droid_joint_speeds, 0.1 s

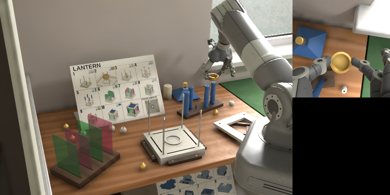R joints 41 62 -40 65 40 58 21, 468 -679 120, 26 -24 -94, -61 -79 3, 47, tips 0 -37 175, 30 104 172, 0 34 178, -30 101 174. Torso joints 776. Base. Camera 22 922 793, 41 -80 -44, -89 -45 -1

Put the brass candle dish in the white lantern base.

[-0.18, -0.62, 0.17, 0.73, -0.11, -0.08, -0.69, 0.79, 0.000, 0.000, 0.000, 0.000, -0.013, 0.007, 0.000, 0.000, 0.000, 0.000, 0.000, 0.000, 0.000, 0.000, 0.000, 0.00]
